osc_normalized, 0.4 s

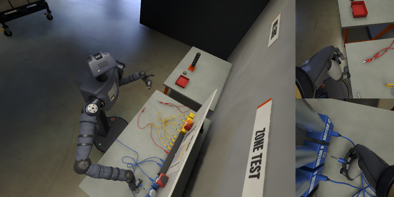R 544 -500 49, 61 39 -69, -27 -72 -64, 3, tips 18 34 106, 18 58 108, 6 45 62, -11 42 56, -22 42 51. L 365 374 138, 44 -42 -79, -9 -90 43, 14, tips 17 -27 107, 17 -67 108, 6 -44 74, -10 -40 66, -21 -39 59. Base. Camera 482 -579 1311, -8 57 -82, 95 29 11

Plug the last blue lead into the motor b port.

[0.039, -0.009, -0.012, -0.004, 0.004, -0.006, 1.00, 0.001, 0.007, 0.001, -0.002, -0.008, -0.003, 0.000, 0.000, 0.000, 0.000, 0.000, 0.000, 0.000, 0.000, 0.000, 0.000, 0.000, 0.000, 0.000, 0.000, 0.000, 0.71, 0.000, 0.000, 0.000, 0.000, 0.000, 0.000, 0.000, 0.000, 0.000, 0.000, 0.000, 0.000, 0.000, 0.000, 0.000, 0.000, 0.000, 0.000]
